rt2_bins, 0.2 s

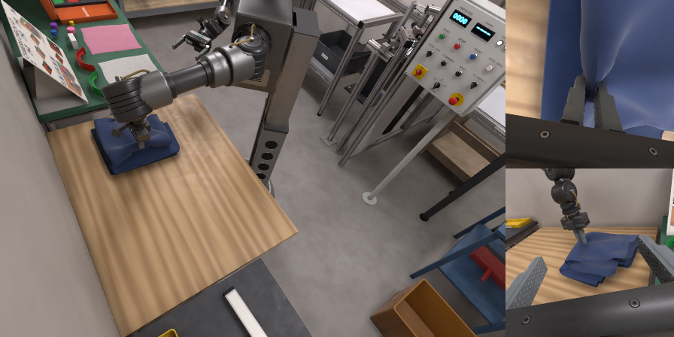R 336 -95 278, 42 90 -10, 91 -42 0, 110. L 442 301 84, 5 -6 -100, 63 -78 8, 12. Base. Camera 99 1072 1048, -10 -61 -79, -98 -7 18

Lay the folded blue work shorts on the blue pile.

0 128 128 128 128 128 128 0 126 131 122 126 128 127 243 128 128 128
